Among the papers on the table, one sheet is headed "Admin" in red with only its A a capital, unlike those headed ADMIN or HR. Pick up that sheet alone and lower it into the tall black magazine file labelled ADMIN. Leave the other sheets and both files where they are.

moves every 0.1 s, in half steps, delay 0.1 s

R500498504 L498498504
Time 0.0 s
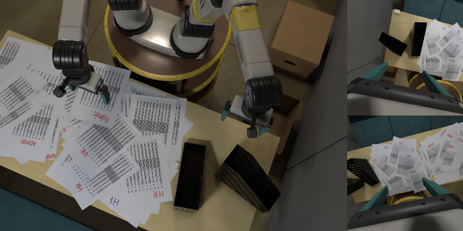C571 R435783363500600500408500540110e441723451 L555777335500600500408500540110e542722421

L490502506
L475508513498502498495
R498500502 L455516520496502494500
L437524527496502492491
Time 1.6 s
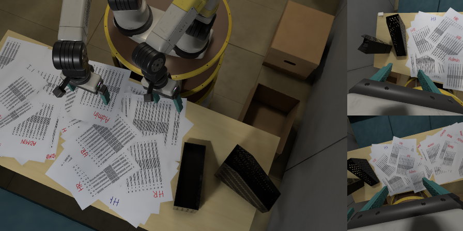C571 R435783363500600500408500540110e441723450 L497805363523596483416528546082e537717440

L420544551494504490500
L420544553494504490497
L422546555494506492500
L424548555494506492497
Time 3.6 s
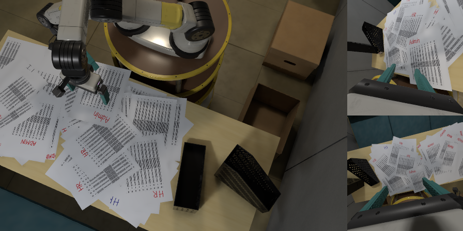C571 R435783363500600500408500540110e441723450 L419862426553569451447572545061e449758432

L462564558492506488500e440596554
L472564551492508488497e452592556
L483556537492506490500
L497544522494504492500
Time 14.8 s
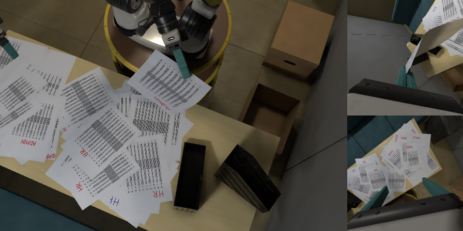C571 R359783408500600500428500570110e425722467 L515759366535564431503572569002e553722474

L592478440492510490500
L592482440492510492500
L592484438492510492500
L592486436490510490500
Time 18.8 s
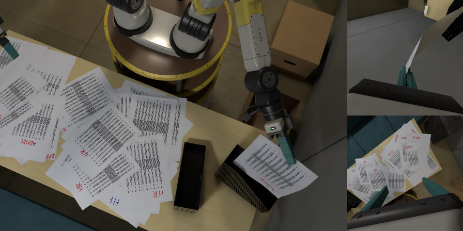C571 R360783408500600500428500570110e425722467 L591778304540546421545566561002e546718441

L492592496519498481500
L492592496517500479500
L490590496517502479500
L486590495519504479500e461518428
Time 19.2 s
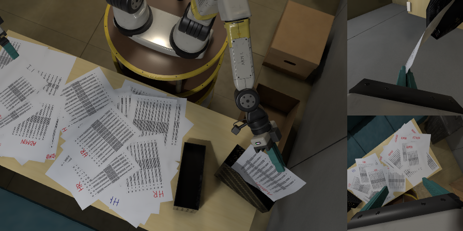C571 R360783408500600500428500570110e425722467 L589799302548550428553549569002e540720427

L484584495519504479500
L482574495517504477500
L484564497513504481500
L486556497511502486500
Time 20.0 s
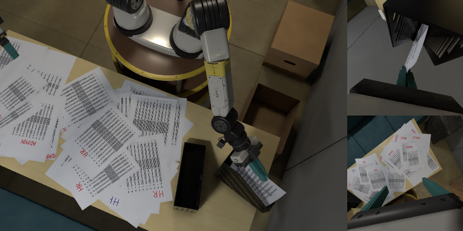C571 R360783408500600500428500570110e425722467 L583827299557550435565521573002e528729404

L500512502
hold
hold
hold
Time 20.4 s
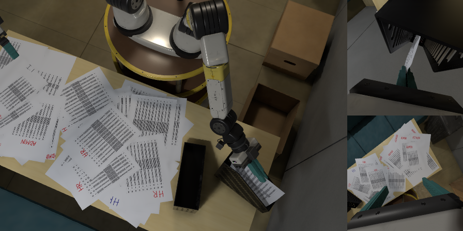C571 R360783408500600500428500570110e425722467 L583829299557550435565520573002e527730401

hold
hold
L502498502
hold
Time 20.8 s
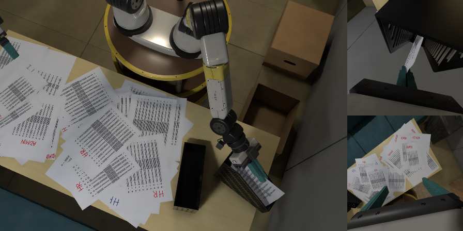C571 R360783408500600500428500570110e425722467 L583829299557550435565520573002e527730401

hold
hold
hold
L500500502500500500514
hold
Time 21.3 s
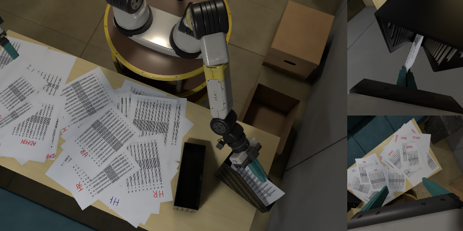C571 R360783408500600500428500570110e425722467 L584829299557550435565520573002e528730401

hold
L502498502
hold
hold
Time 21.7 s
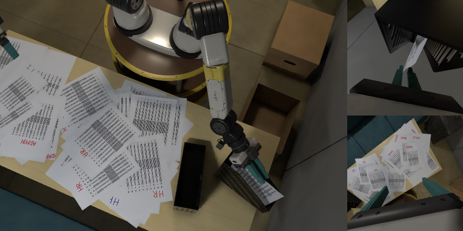C571 R360783408500600500428500570110e425722467 L583829299557550435565520573016e528730401

L500496504
L492486512
L485474521502500502509
L475458531504500506500
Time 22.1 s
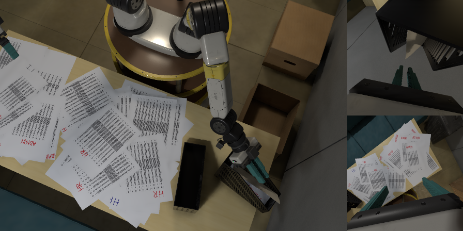C571 R360783408500600500428500570110e425722467 L583828300557550435565520573016e528729403

L468446539508500508526
L462436546514500511500
L460432548519500515540
L462436546519500517525
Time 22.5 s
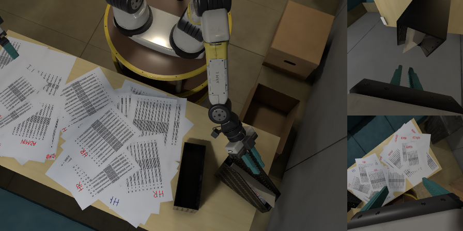C571 R360783408500600500428500570110e425722467 L576817308554558439564519575032e530722418

L464442543519500519512
L471454535517500515500
L479466525514500511500
L488482512
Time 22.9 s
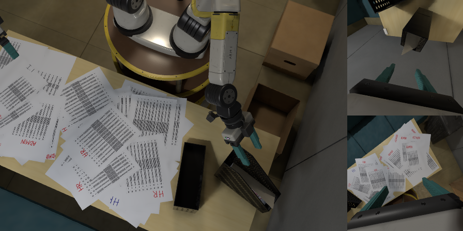C571 R360783408500600500428500570110e425722467 L569804317546571447562517577066e539719433

L496492506
hold
hold
L502500502
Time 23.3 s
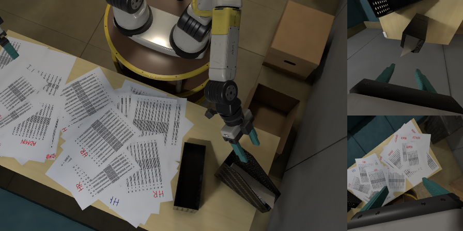C571 R360783408500600500428500570110e425722467 L567802318544574450561516577066e540718435

hold
hold
hold
hold
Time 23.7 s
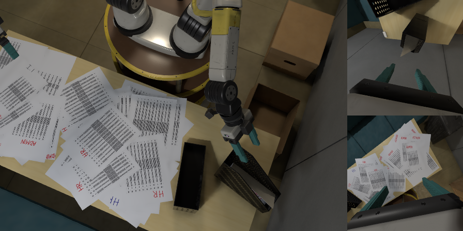C571 R360783408500600500428500570110e425722467 L567802318544574450561516577066e540718434

hold
hold
hold
hold
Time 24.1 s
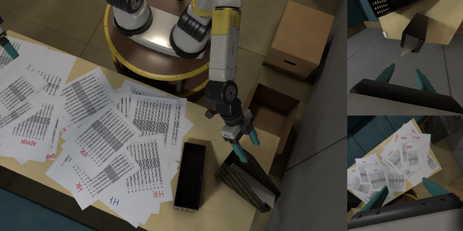C571 R360783408500600500428500570110e425722467 L567802318544574450561516577066e540718434

done
